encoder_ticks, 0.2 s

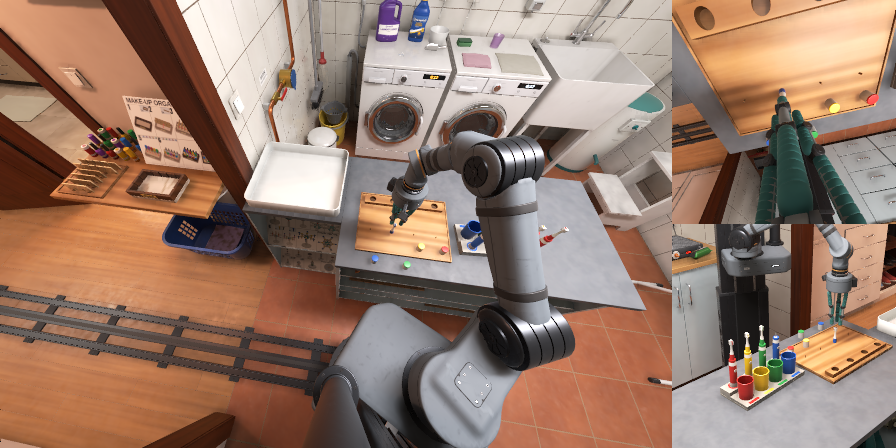R joints 15 -64 49 92 -12 46 -20, 487 269 109, 0 0 -100, 84 -55 0, 24. Torso joints 823. Base. Camera -5 207 840, 41 29 -87, 57 -82 0
2221,1324,2606,3090,1911,2569,1819,24,823,0,0,2048

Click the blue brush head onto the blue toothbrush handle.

2222,1325,2632,3085,1918,2545,1824,24,823,0,0,2048
